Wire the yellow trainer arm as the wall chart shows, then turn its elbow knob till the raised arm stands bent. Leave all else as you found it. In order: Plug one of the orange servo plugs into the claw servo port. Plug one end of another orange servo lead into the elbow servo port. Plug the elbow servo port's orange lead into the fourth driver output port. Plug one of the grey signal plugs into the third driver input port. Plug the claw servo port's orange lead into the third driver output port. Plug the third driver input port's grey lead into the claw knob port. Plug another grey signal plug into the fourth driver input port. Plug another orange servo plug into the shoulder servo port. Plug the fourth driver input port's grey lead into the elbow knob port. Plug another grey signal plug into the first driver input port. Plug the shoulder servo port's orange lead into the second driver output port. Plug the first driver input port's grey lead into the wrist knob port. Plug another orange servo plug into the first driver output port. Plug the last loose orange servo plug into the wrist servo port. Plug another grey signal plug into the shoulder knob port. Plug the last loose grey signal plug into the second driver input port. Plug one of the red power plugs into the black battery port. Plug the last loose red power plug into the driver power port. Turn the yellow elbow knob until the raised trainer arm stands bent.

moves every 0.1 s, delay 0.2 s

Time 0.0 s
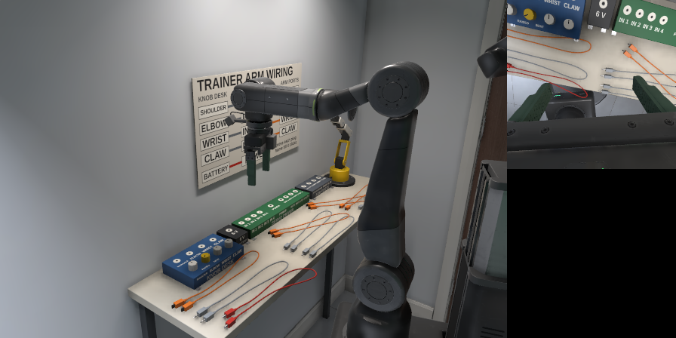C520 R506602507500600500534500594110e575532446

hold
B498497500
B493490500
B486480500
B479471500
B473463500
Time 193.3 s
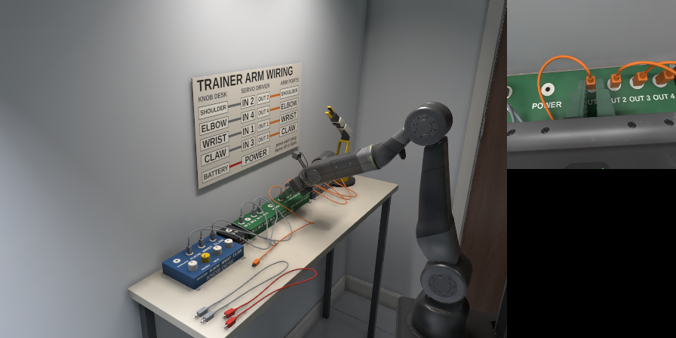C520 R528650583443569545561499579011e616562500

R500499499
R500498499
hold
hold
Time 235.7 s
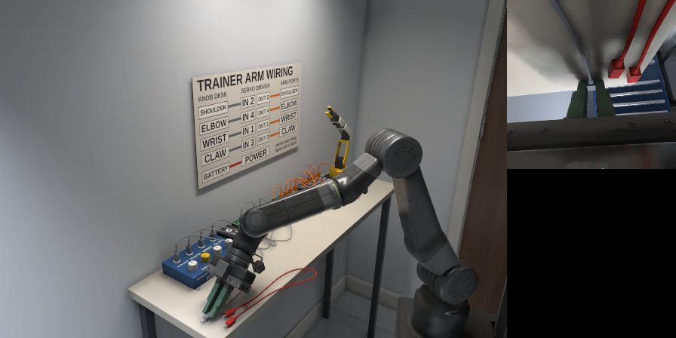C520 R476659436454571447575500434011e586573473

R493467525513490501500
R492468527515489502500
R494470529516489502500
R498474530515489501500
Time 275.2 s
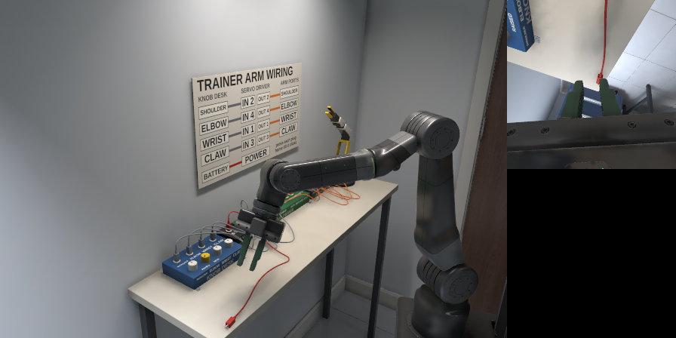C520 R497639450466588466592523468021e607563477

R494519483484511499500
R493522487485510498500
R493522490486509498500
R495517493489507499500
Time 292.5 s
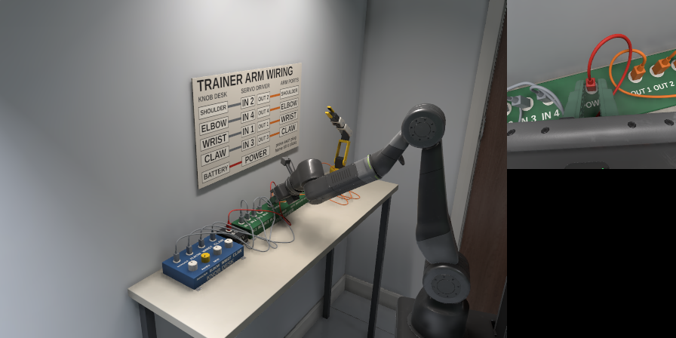C520 R517650570450568554574501567017e612563497

R513483484501496498500
R517479480501492497500
R519478477502488495500
R519480476503485493517
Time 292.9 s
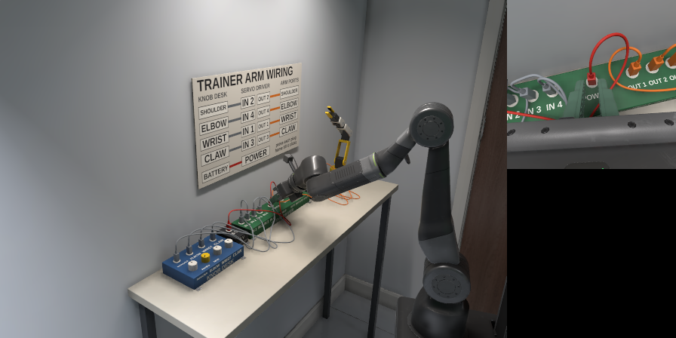C520 R519647568450568553573501568017e617561494

R518481476503484492500
R517481476502483492500
R516482475502482492500
R512483475503482492500
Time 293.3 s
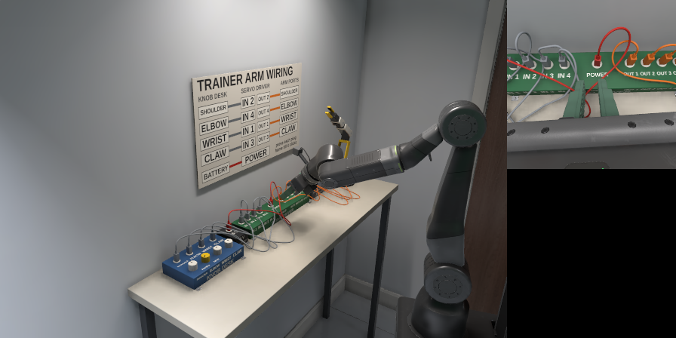C520 R529637557445571545556491583017e632559487

R504487475503483492500
R494492474503483492500
R486495473503483492500
R481498472502483492500
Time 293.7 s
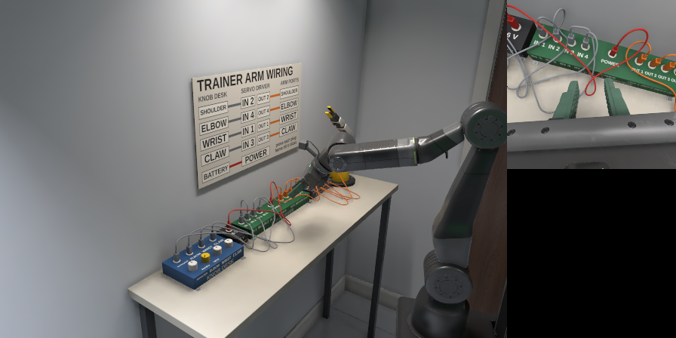C520 R534630547443575534534483593034e643559483

R479499472502483492500
R478499472503483492500
R478498472503482492500
R479498472502482492500
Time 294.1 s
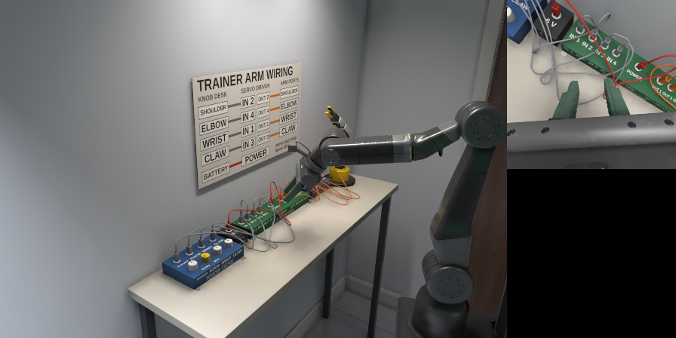C520 R526629534446581522503476597034e639559484

R479498472502483493500
R479499472503483493500
R479499472503483493500
R479498472502483493500
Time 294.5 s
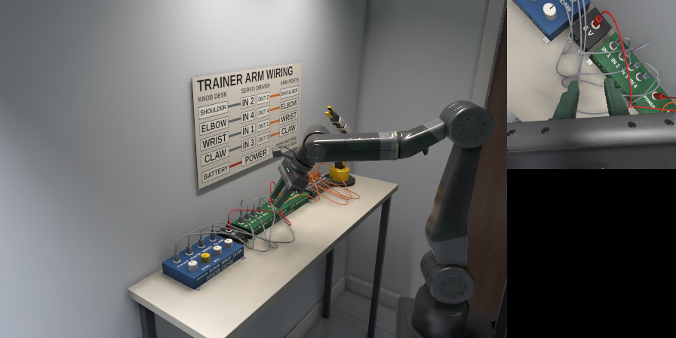C520 R516628521452587512475473593034e631559486

R479498472502483492500
R480498472502483492500
R479498472503483493500
R479498472503482493500
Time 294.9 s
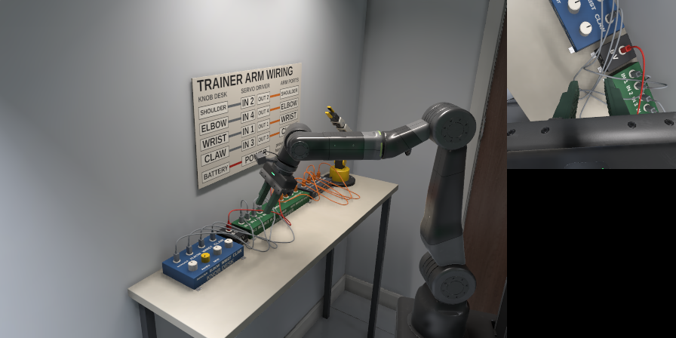C520 R507627509460592504449474582034e620560486

R480498472502483493500
R480498473502483493500
R480498473503483493500
R479499473503483492500
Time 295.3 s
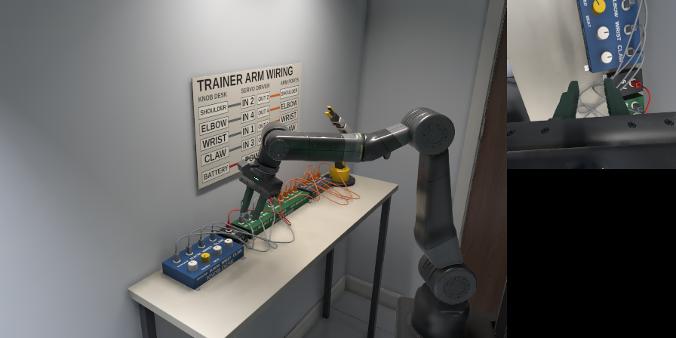C520 R498627496470596499427478564034e607563484

R479501475502483492500
R478505480502483493500
R476510488503483493500
R474514495503483493500
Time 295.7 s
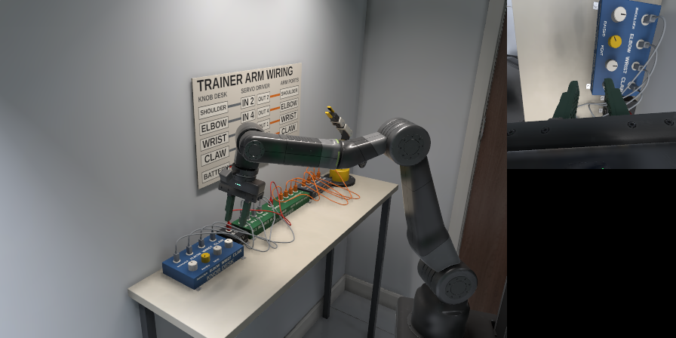C520 R490626486481598497412484545034e591569480

R473518498502483493500
R475520500502485494500
R480522502502489495500
R486522503501493497500
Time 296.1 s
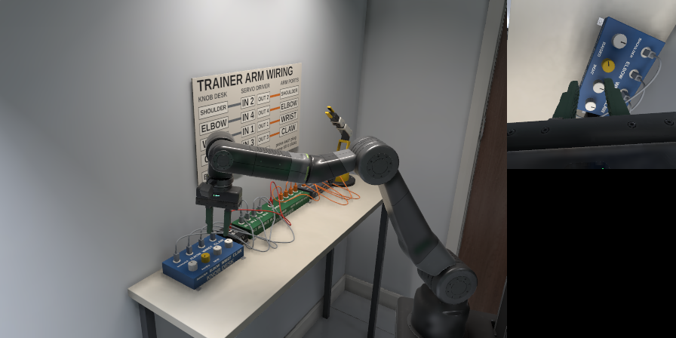C520 R477632481495600498402495517034e572581477

R492519503
R497513503500499500500
R500505502
hold
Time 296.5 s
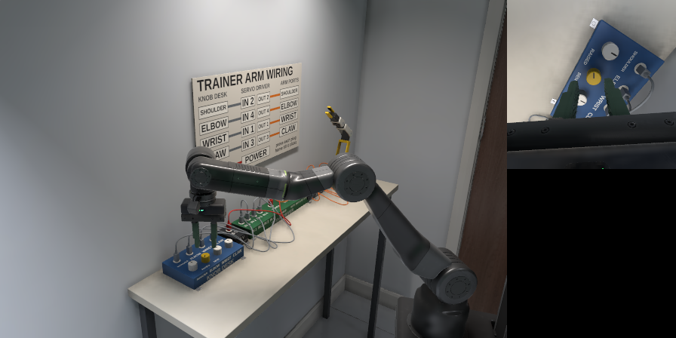C520 R470642482500600500400500505034e562590476

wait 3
R501499501
R502499502
hold
hold
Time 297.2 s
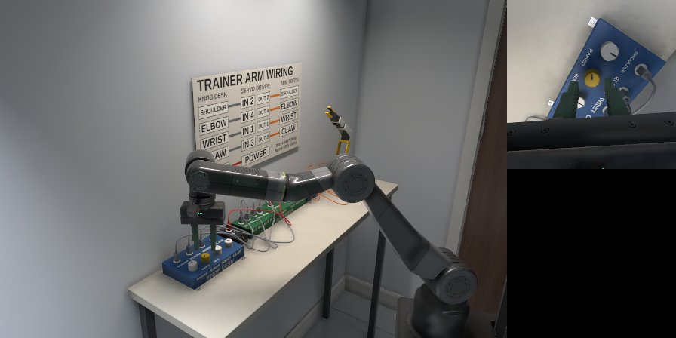C520 R469644482500600500400500504034e562590476

hold
R501503500
R501507500
R500512500
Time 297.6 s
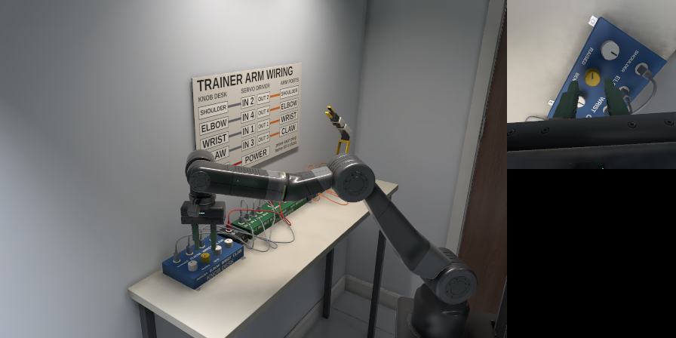C520 R469644483500600500400500504034e562590477

R500515501
R501514501
R501509501
R501504500
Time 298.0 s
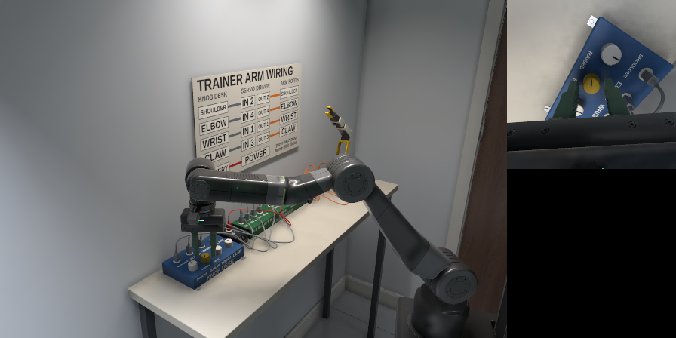C520 R469650483500600500400500504034e562590476

hold
hold
R501499501500500500495
hold
hold
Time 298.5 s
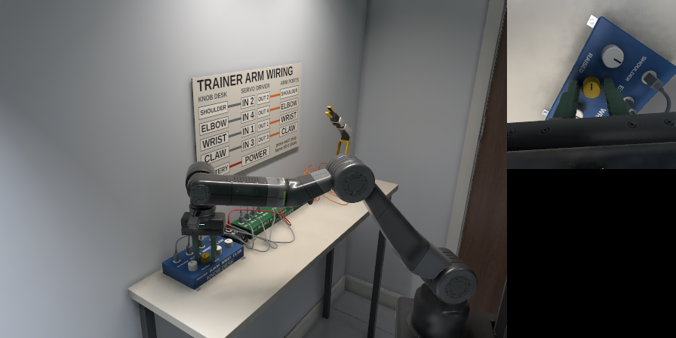C520 R469652483500600500400500504034e562590476

R501499500500500500495
hold
R501499500500500501495
hold
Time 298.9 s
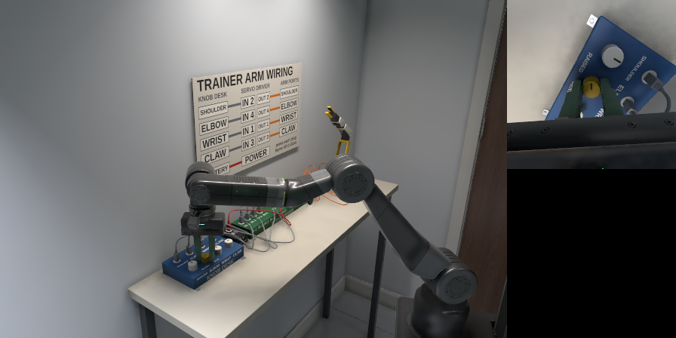C520 R469652483501600500400501504024e561590477

hold
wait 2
R501499500500522500500
R501499500500545500500
R501499500500552500500
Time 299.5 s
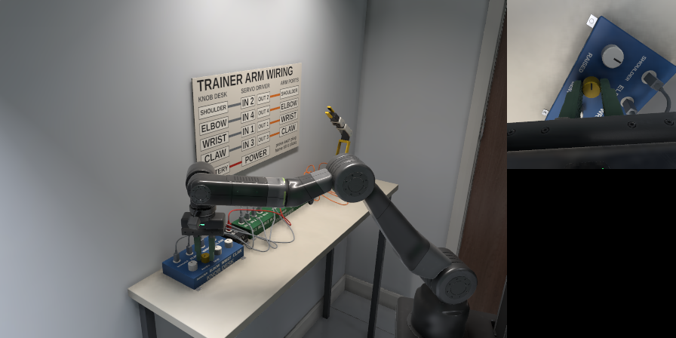C520 R469652483500600500400500504024e562590476

R501499500500552500500
R501499500500553500500
R501499500500553500500
R501499500500553500500
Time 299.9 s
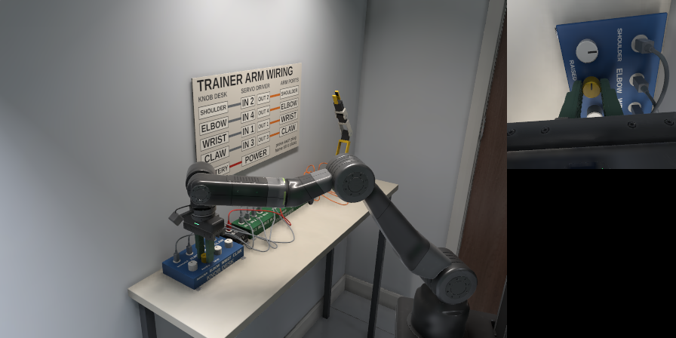C520 R469652483500600500428500570024e562590476

R501499501500550500500
R501499501500531500500
hold
hold
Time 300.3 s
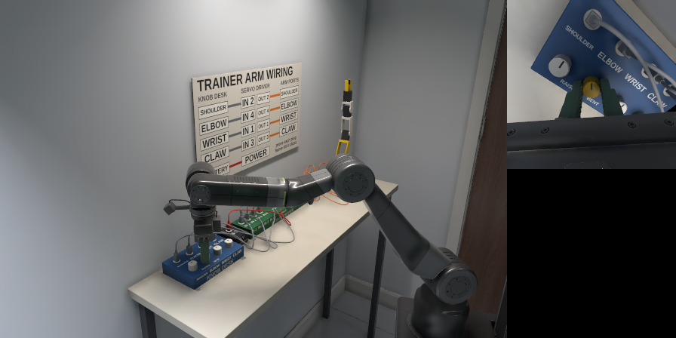C520 R469652483500600500499500600024e562590476

R501499500500500500500
hold
R501499500500504500500
R501499501500522500500
R501499501500541500500
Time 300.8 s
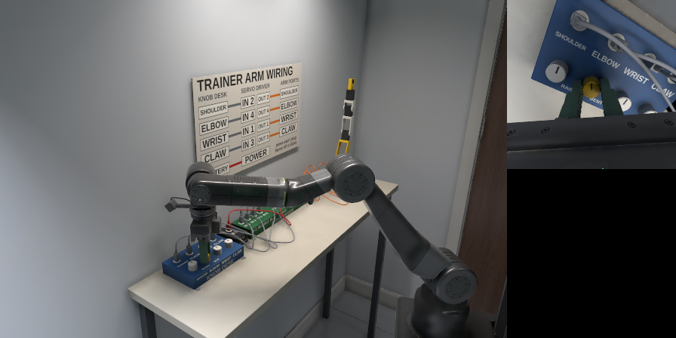C520 R469652483500600500508500600024e562590476

R501499501500550500500
R501499501500552500500
R501499501500552500500
R501499501500552500500
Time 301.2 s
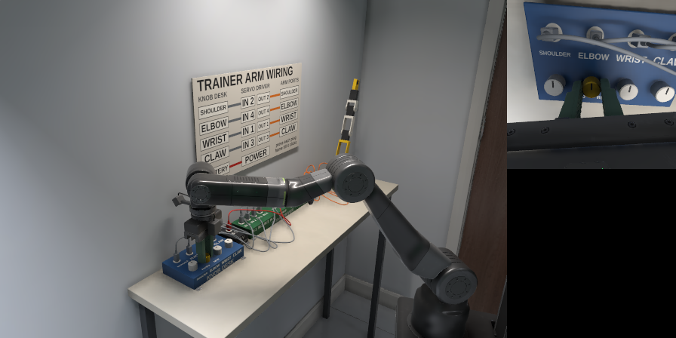C520 R469652482500600500556500583024e562590476

R501499501500552500500
R501499501500552500500
R501499501500552500500
R501499501500552500500
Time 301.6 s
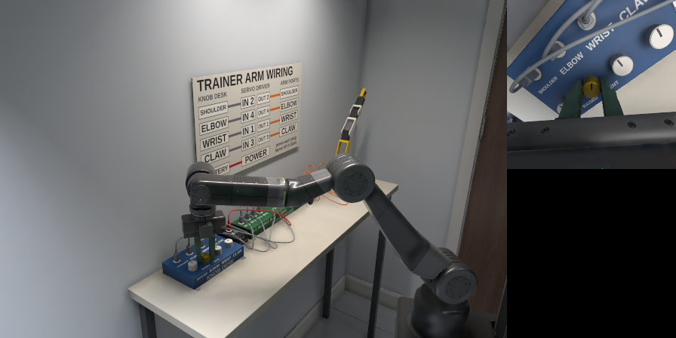C520 R469652482500600500598500518024e562590477

R501499501500552500500
R501499501500552500500
R501499501500552500500
R501499501500548500500
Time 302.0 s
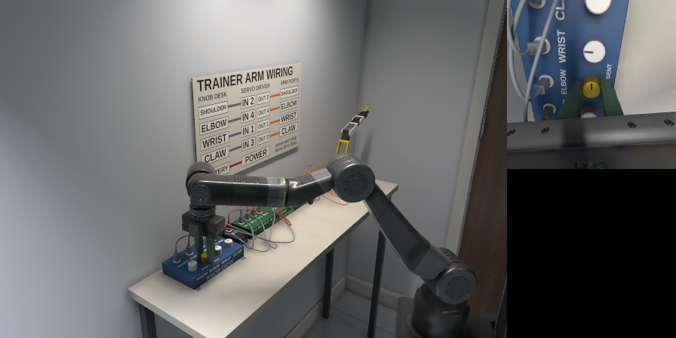C520 R469652482500600500582500443024e562590477

R501499501500530499500
R501499501500511499500
hold
hold
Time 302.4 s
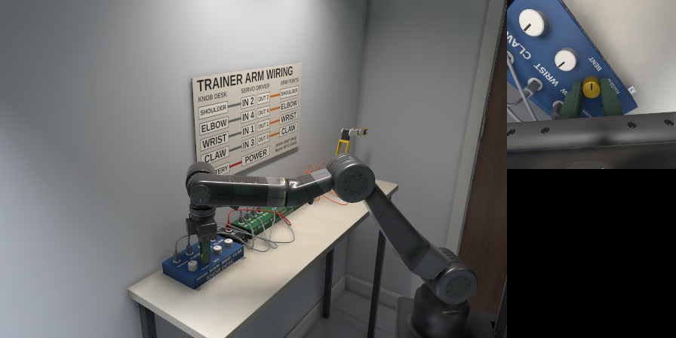C520 R469652482500600500534500406024e561590476

hold
R501499501500499500514
R501499501500499500512
hold
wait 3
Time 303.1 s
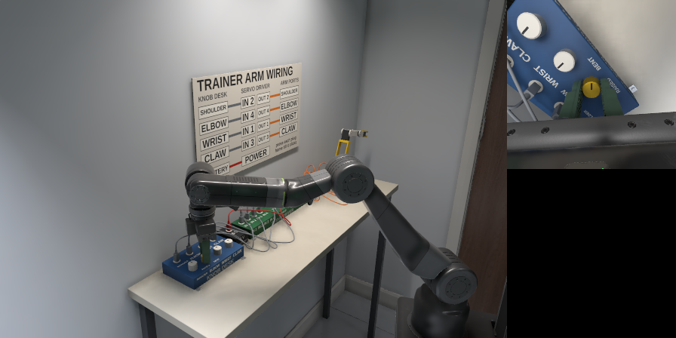C520 R469652483501600500530500405028e561590476

R502497500
R502492500
R502486499
R504475497
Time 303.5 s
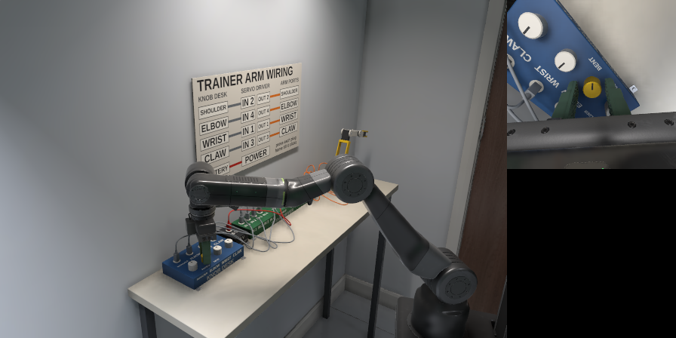C520 R469652483501600500530500405036e561590477

R508466495
R514462491
R518464488
R516472489
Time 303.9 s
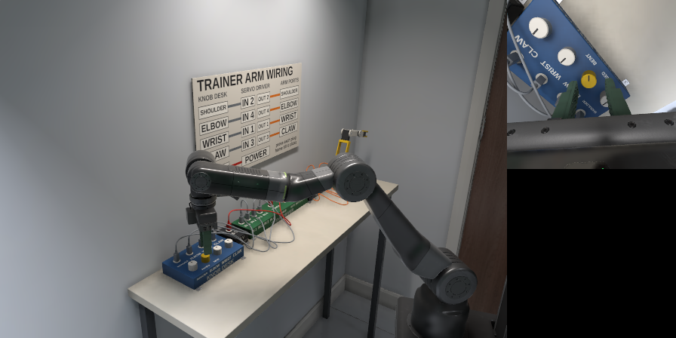C520 R471642481501600500530500405036e563589476

R511482493
R506492497
R503496499
hold
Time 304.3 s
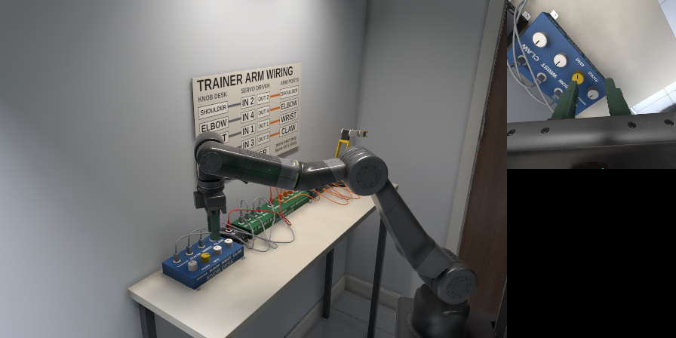C520 R477630477501600500530500405036e568584474

hold
hold
hold
hold
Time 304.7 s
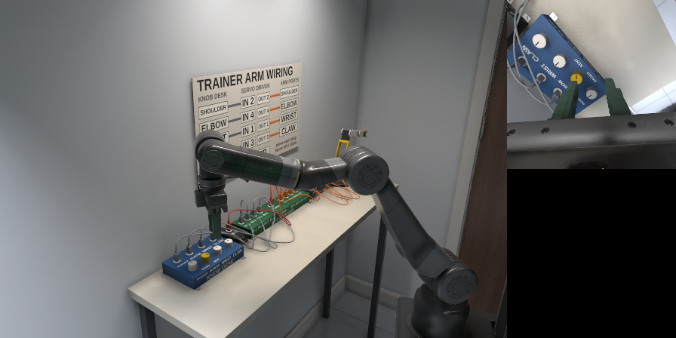C520 R477629476501600500530500405036e568584474

hold
hold
hold
hold
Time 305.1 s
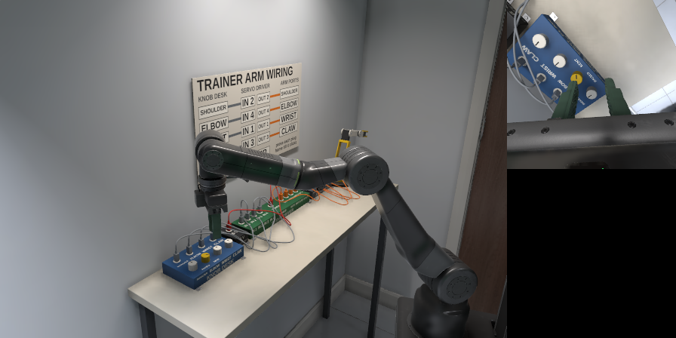C520 R477629476501600500530500405036e568584474

done
